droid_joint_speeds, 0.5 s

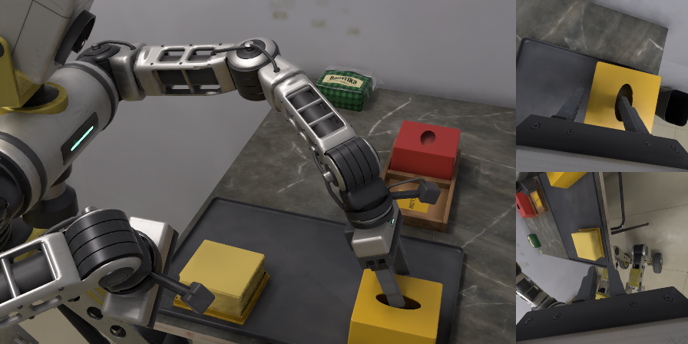R joints 146 82 -126 119 -45 78 39, 333 -234 171, 2 62 -79, -3 -78 -62, 20. L joints 102 -2 -106 54 -90 69 -125, 614 -29 66, 41 -2 -91, -5 -100 0, 62. Torso joints 229. Base. Camera 594 -834 756, -20 82 -54, 97 24 1

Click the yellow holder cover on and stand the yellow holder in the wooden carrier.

[0.00, 0.00, 0.00, 0.00, 0.00, 0.00, 0.00, 0.82, 0.00, 0.00, 0.00, 0.00, 0.00, 0.00, 0.00, 0.58, 0.000, 0.000, 0.000, 0.000]
